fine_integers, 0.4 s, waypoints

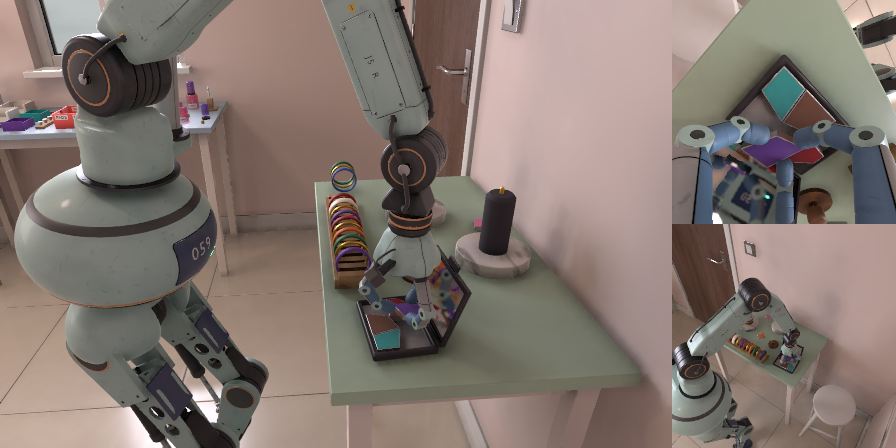R 445 -81 38, -2 0 -100, -59 80 1, 31, tips 0 -24 133, 16 10 131, -23 14 133. Base. Camera 480 -665 494, -20 86 -46, 98 22 -2
44536,-8106,3812,9786,-29691,-75,3051,0,-2413,13264,1589,959,13073,-2308,1417,13265,0,0,0

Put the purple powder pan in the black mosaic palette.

44613,-8077,2310,10130,-29671,-26,1599,0,-2103,13093,1576,960,13079,-1928,1036,13067,-28,15,0
